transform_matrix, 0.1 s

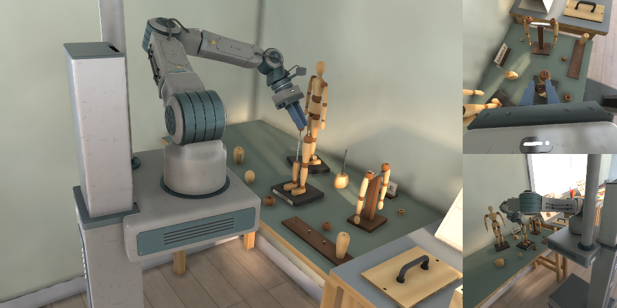R 504 204 251, 29 -55 -79, -88 -48 1, 21. Base. Camera -262 -812 703, 41 81 -41, 90 -44 4
matrix: 0.385 -0.877 0.288 0.504 -0.687 -0.480 -0.546 0.204 0.617 0.012 -0.787 0.251; gripper: 0.021
base: 0.000 0.000 0.000

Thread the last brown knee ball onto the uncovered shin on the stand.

matrix: 0.384 -0.877 0.289 0.504 -0.686 -0.480 -0.546 0.203 0.618 0.011 -0.786 0.243; gripper: 0.017
